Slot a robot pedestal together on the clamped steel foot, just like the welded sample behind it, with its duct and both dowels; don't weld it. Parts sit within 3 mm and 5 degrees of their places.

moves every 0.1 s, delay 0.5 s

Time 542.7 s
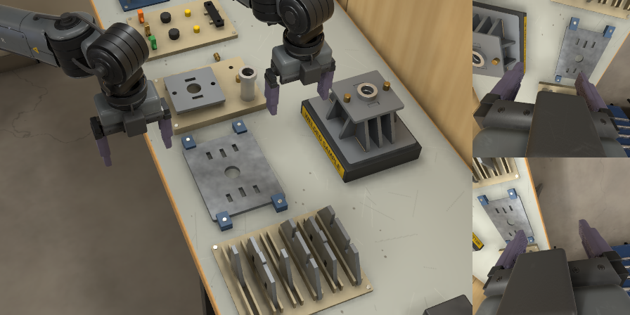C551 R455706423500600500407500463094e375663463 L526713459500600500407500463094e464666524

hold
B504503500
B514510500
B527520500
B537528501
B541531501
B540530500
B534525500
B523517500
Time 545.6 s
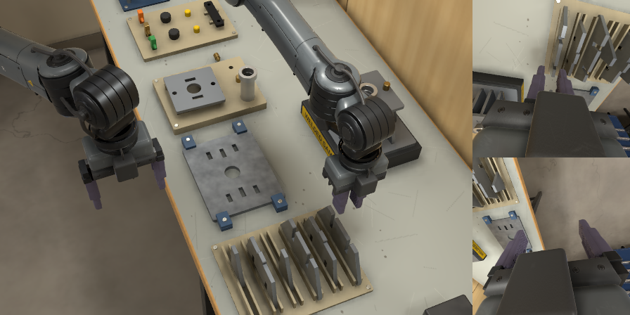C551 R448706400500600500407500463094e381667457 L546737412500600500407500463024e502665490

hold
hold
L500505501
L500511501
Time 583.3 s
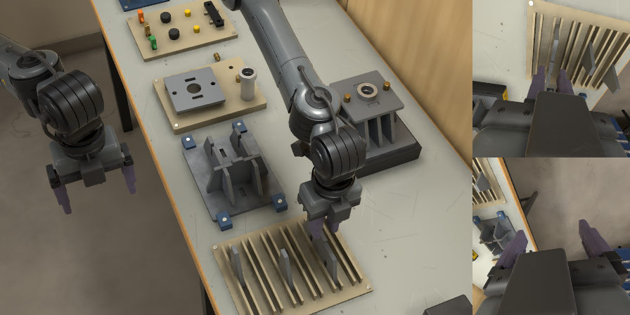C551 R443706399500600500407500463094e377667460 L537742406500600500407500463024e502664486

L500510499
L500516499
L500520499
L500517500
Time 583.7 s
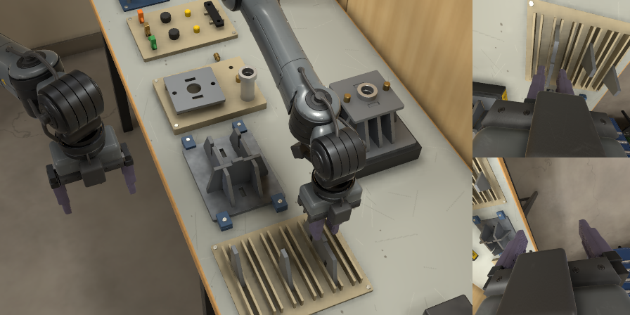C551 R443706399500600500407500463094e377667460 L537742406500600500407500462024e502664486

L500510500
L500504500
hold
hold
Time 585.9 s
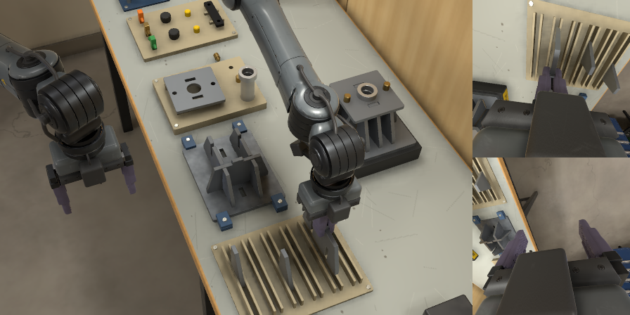C551 R443706399500600500407500463094e377667460 L535733408501600500407501463008e500665491

L470498539500536501500
L470499539500536501500
L470500539500536500500
L470500539500536500500
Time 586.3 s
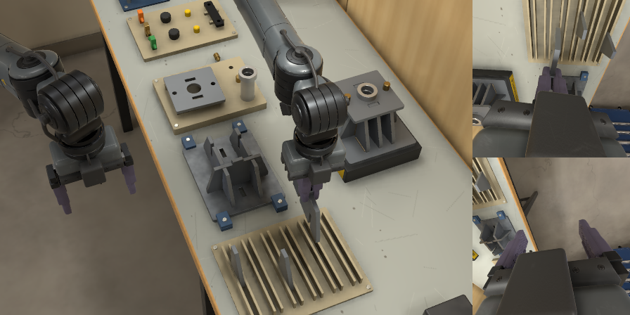C551 R443706399500600500407500463094e377667460 L524725422501600500400501494008e494667507

L470500539501536500500
L471500538501534500500
L474502534500531500500
L478504530500526500500
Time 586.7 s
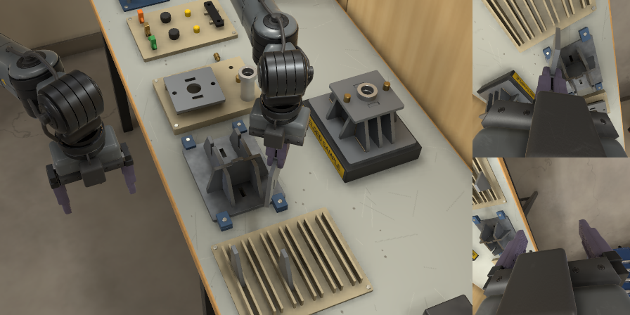C551 R442706399500600500407500463094e377667460 L513725437500600499409500541008e487664526

L483507522500517500500
L487508516500509500500
L493508509501504500500
L498507504
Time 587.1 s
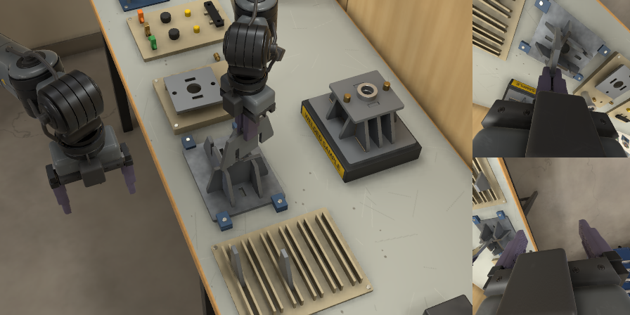C551 R443706399500600500407500463094e377667460 L499726454500600500442500582008e489657543

L499504500
hold
hold
hold
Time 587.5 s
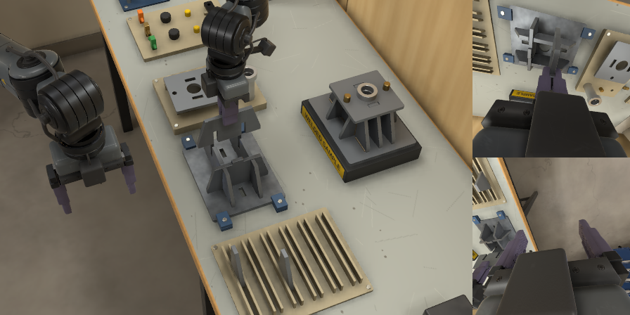C551 R443706399500600500407500463094e377667460 L492730463501600500463500593008e501654549

L500499499
L500501499
L500502499
L500503500
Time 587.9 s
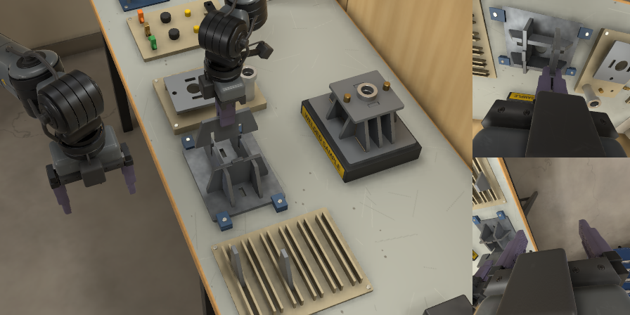C551 R443706399500600500407500463094e377667460 L492731463500600500463500593008e502654549

L500506500
L500509500
L500515500e509501497
L500522500
L500523500
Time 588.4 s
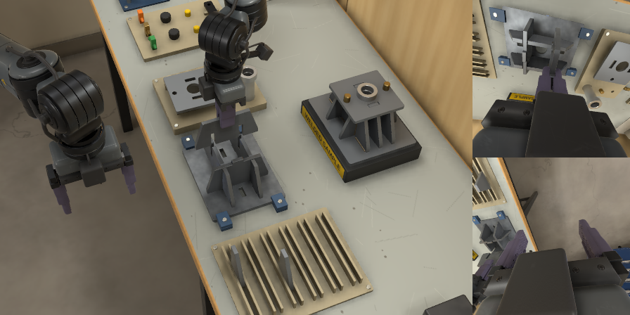C551 R443706399500600500407500463094e377667460 L492732463500600500463500593008e503654548

L501521500
L500517500
L500513499
L500509500
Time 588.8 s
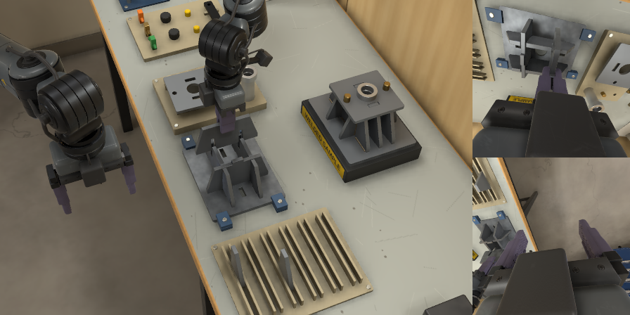C551 R443706399500600500407500463094e377667460 L492738463500600500463500593008e508655546

L500506500
L500503500
hold
hold
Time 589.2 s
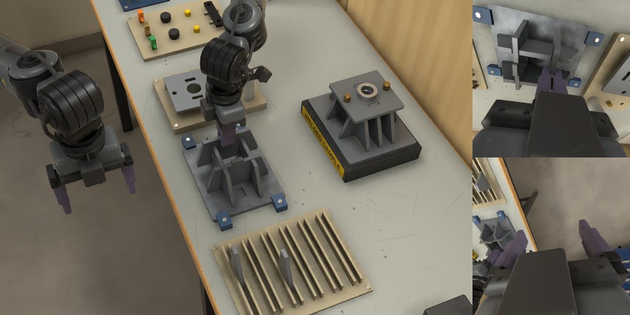C551 R443706399500600500407500463094e377667460 L492747463500600500463500593008e512656542

L499501500500500500516
hold
hold
L500501500
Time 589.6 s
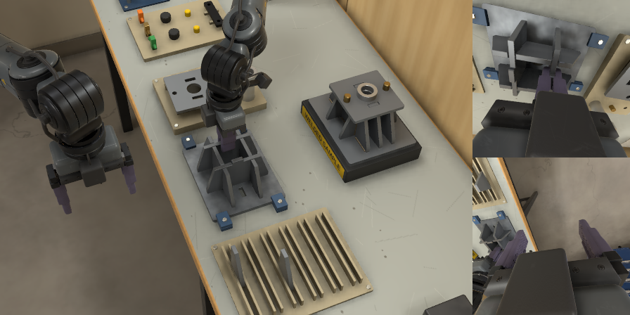C551 R443706399500600500407500463094e377667460 L492750463500600500463500593008e512656542

hold
hold
L500500500
hold
hold
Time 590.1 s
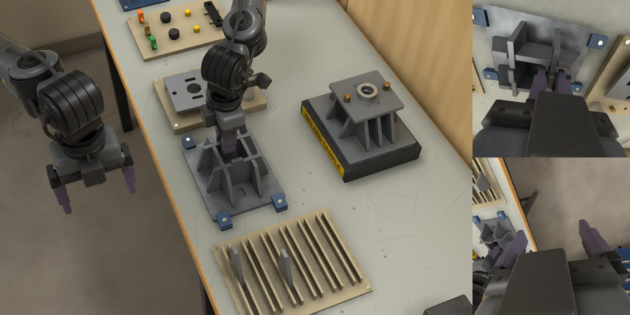C551 R443706399500600500407500463094e377667460 L492750463500600500463500593024e512656542

L500489500
L500478499
L500475497500498500500
L500477491500495500500
L501481478500486500500
L503486464500476500500
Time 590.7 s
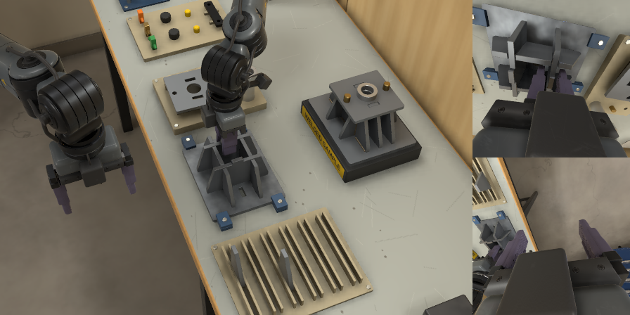C551 R443706399500600500407500463094e377667460 L492749463500600500463500593024e511656542

L504491451500467500500
L505495443500460500500
L505497439500457500500
L505498439500457500500
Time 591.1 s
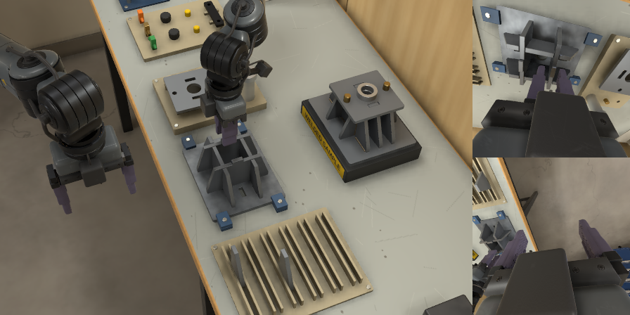C551 R443706399500600500407500463094e377667460 L492739460500600500457500590024e503657543

L504499441500458500500
L504500443500459500500
L504502448500463500500
L504503455500469499500
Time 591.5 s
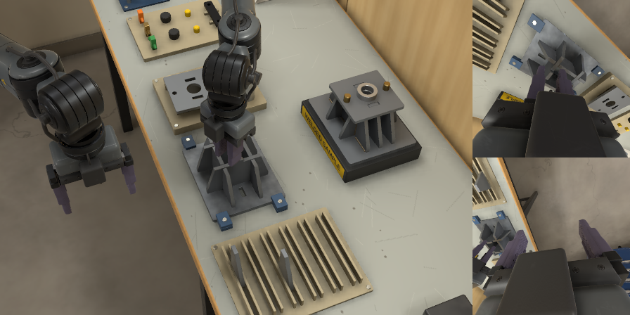C551 R443706399500600500407500463094e377667460 L494736435499600500413500549024e494665524

L503506465500477499500
L502509473499484500500
L501510484499491500500
L500510492
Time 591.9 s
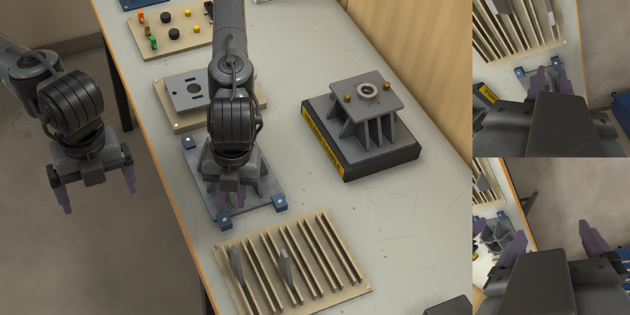C551 R443706399500600500407500463094e377667460 L496736410499600500401499489024e493666499

L500507498
L500502499500500500500
hold
hold
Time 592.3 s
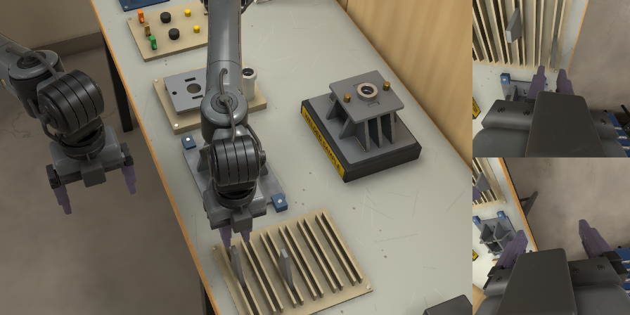C551 R443706399500600500407500463094e377667460 L497740397500600500407500463024e492664486

L500505501
L501510501
L501515500
L500517499
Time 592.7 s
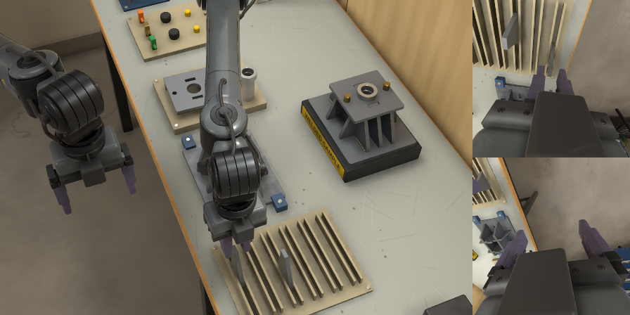C551 R443706399500600500407500463094e377667460 L497741397500600500407500463024e492664484

L500514500
L501509500
L501504500
hold
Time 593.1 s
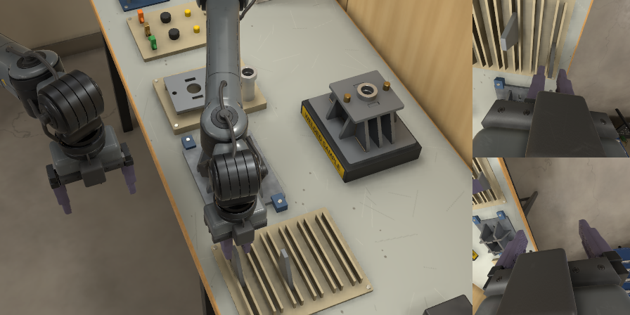C551 R443706399500600500407500463094e377667460 L497744397500600500407500463024e491664483

hold
L500500500500500500476
hold
L500500500
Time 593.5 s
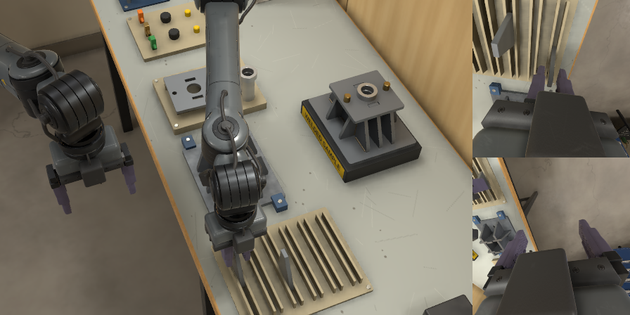C551 R443706399500600500407500463094e377667460 L497750397500600500407500463024e491663481

hold
hold
hold
hold
hold
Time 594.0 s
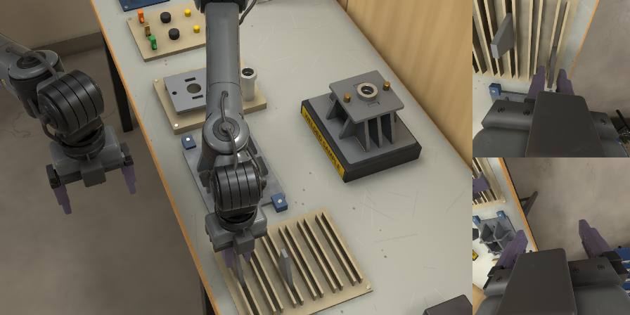C551 R443706399500600500407500463094e377667460 L497750397500600500407500463008e491663481

L500489500
L500476501
L500463502
L501457507
L501459517
L502467529
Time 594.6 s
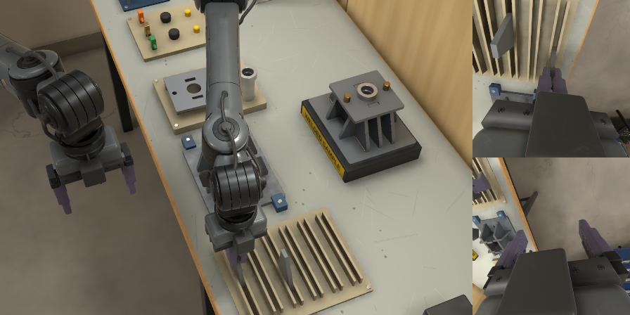C551 R443706399500600500407500463094e377667460 L497748397500600500407500463007e491664482

L502477544
L503487555
L503496561
L504504561
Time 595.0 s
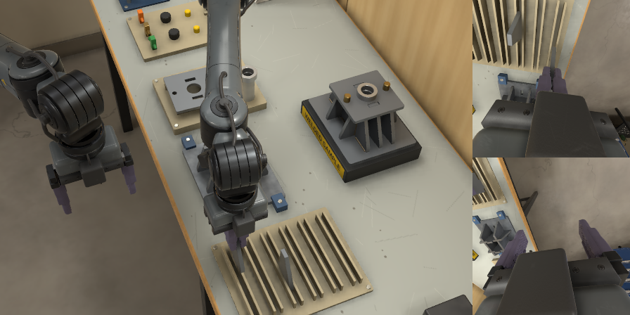C551 R443706399500600500407500463094e377667460 L498731400500600499407500463007e493665491

L503513553501500499500
L502522543
L502530529
L501535517
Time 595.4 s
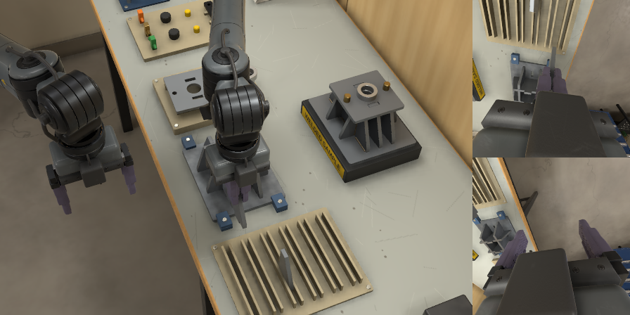C551 R443706399500600500407500463094e377667460 L499724419500600499407500463007e495666513

L500532507
L500526502
L501519500
L501512500
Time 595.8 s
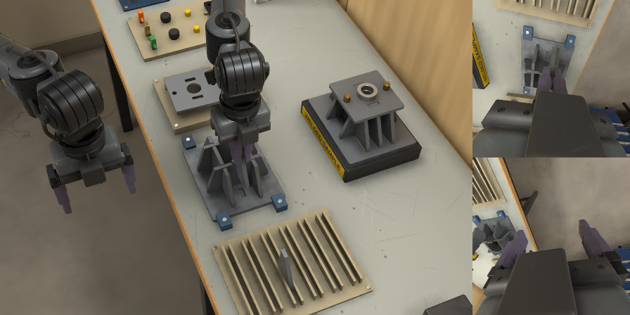C551 R443706399500600500407500463094e377667460 L500732441501600500407501463007e492663530

L500505499
hold
hold
hold
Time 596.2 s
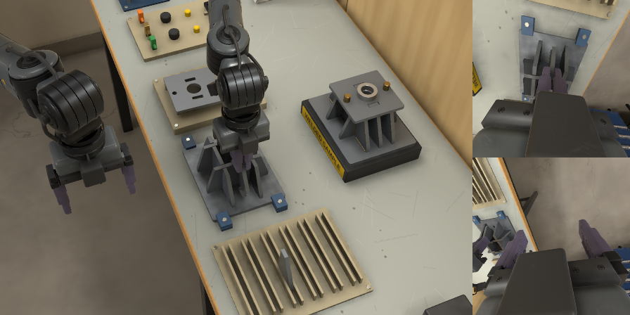C551 R443706399500600500407500463094e377667460 L500745444501600500407501463007e488663529

L499500502
L499501503
L499503502
L500504500
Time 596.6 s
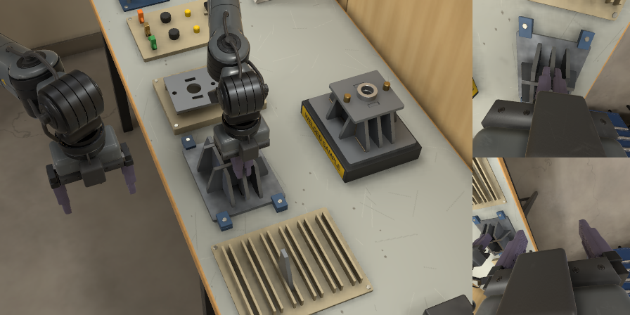C551 R443706399500600500407500463094e377667460 L500747444501600500407501463007e488663528

L500504499
L500504500
L500505500
L500505500e494500497
Le494500498
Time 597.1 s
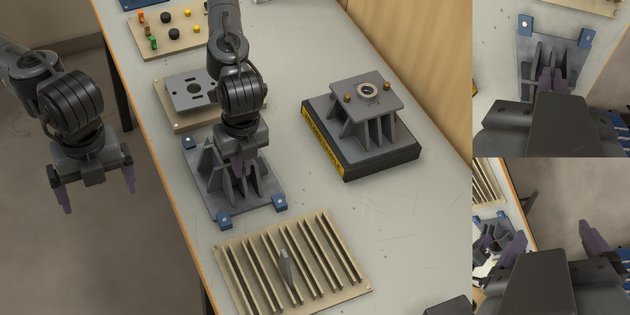C551 R443706399500600500407500463094e377667460 L500749445501600500407501463007e488663529

hold
hold
L500501501500500500511
hold
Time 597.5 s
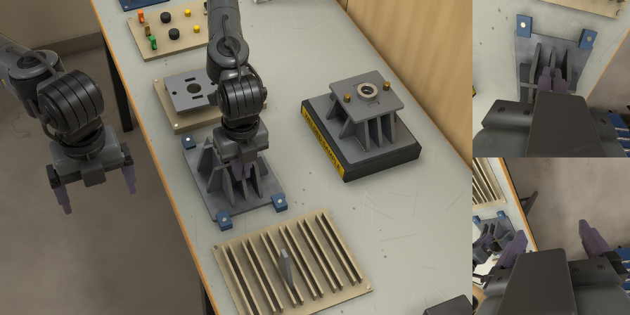C551 R443706399500600500407500463094e377667460 L500751445501600500407501463007e487663528

hold
hold
hold
hold
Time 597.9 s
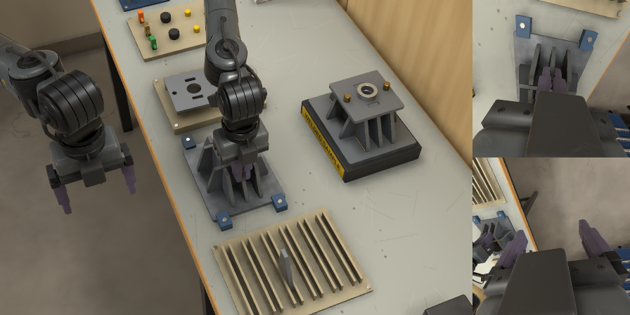C551 R443706399500600500407500463094e377667460 L500751444501600500407501463007e486663528

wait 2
L501489497
L502479494
L504476491
L505479488500500500506
L508483480
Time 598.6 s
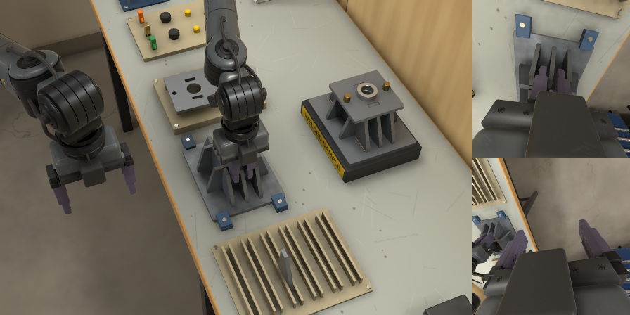C551 R443706399500600500407500463094e377667460 L500751445501600500407501463018e486663528

L512487470
L517492457
L520496449500500501500
L521498447
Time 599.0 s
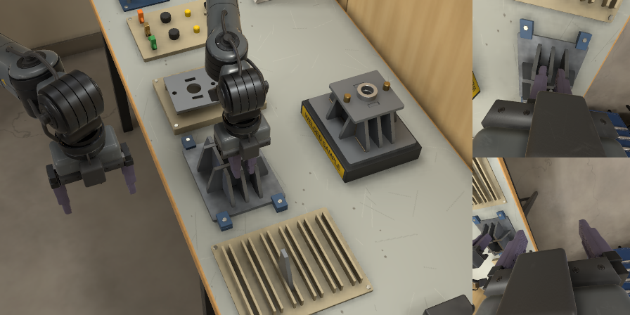C551 R443706399500600500407500463094e377667460 L501743442501600500407501463018e489663527

L520499449
L518501454
L516502460
L513503468
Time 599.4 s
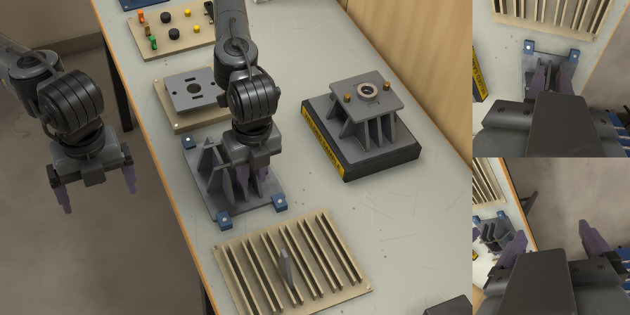C551 R443706399500600500407500463094e377667460 L508738424500600500407500463024e491666511

L510505475
L507507483
L503508491
L501505497
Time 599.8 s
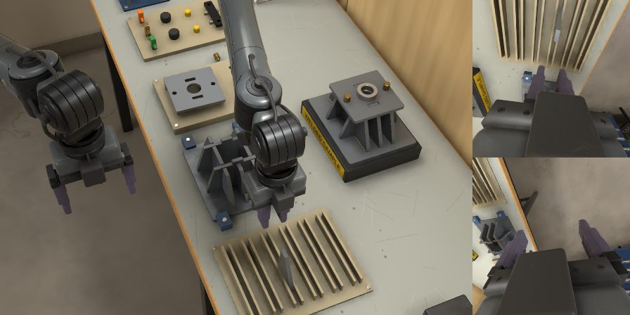C551 R443706399500600500407500463094e377667460 L516738403500600500407500463024e495665489

hold
hold
L501505499
L502511499
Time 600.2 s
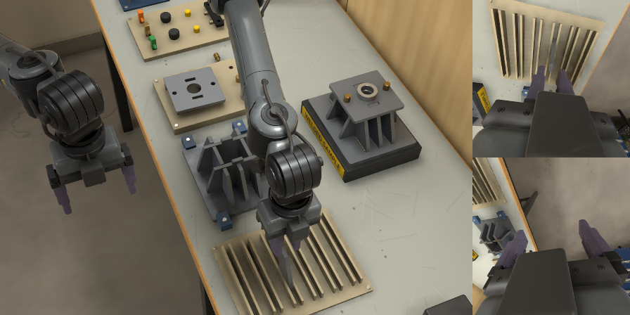C551 R443706399500600500407500463094e377667460 L519741395500600500407500463024e497663480

L501514499
L500516499
L500514500
L500509500
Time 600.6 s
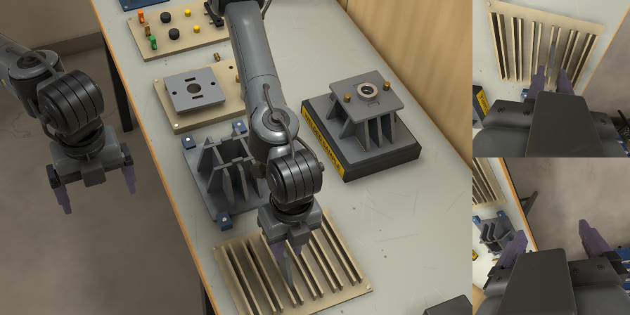C551 R443706399500600500407500463094e377667460 L519742395500600500407500463024e497663479

L501504500
hold
hold
L500500500500500500476
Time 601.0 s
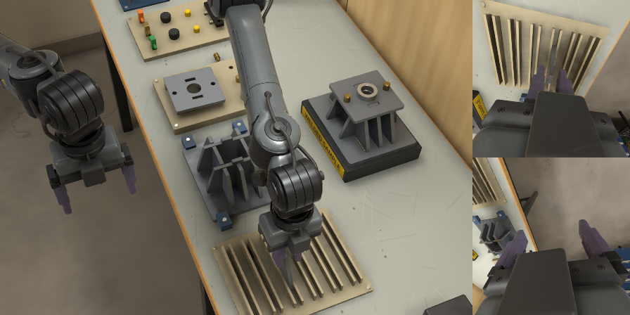C551 R443706399500600500407500463094e377667460 L520749395500600500407500463024e498662476

hold
hold
hold
hold
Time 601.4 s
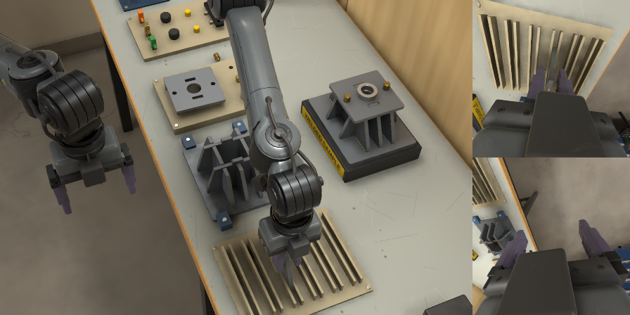C551 R443706399500600500407500463094e377667460 L520750395500600500407500463024e498661476

hold
hold
hold
L500489500
L500477501
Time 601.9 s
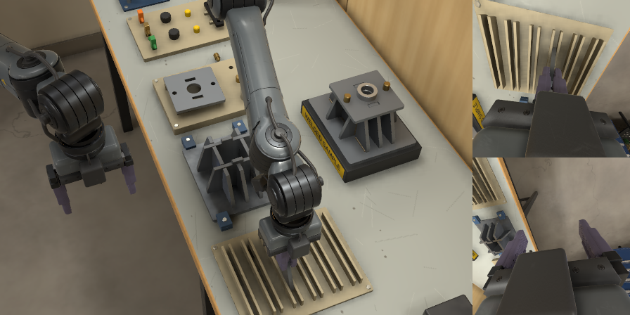C551 R443706399500600500407500463094e377667460 L520750395500600500407500463007e498661476

L499465502
L497459506
L494460513500501500500
L491466523500505500500
L488477531501519500500
L486486534501534500500
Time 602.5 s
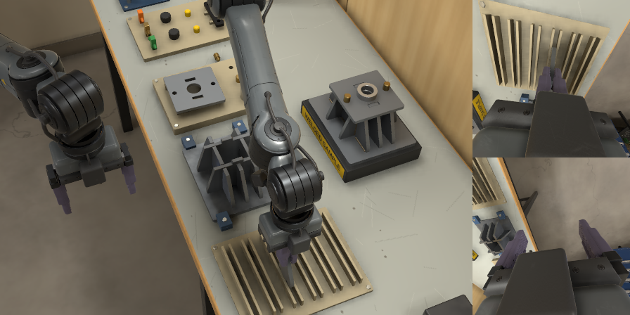C551 R443706399500600500407500463094e377667460 L520743395500600500407500463007e497663480

L486492534500542500500
L487496533500545500500
L487499532501547500500
L487500532501547500500
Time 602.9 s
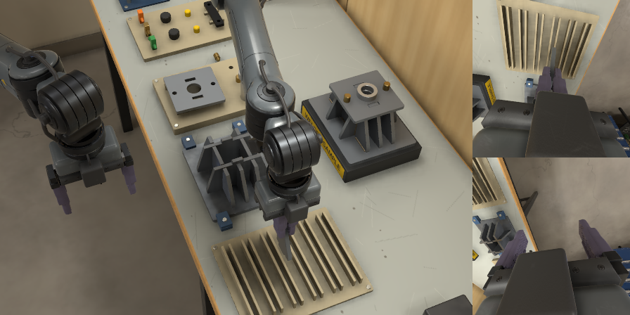C551 R443706399500600500407500463094e377667460 L516726404500600499403500475007e497666493

L487500532500546500500
L487500532500546500500
L487500532501546500500
L487500532501546500500
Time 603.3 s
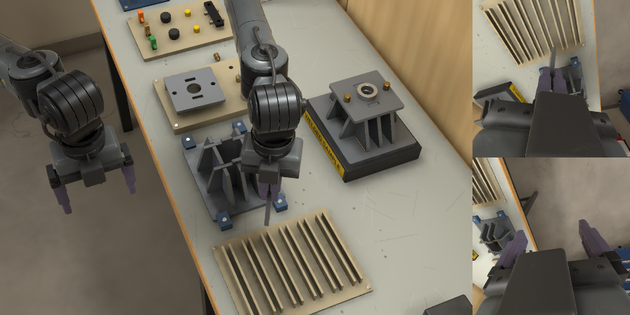C551 R443706399500600500407500463094e377667460 L510724419500600500409500541007e493667508

L487500533500546500500
L487500533500547500500
L488500532500546500500
L488501531501546500500
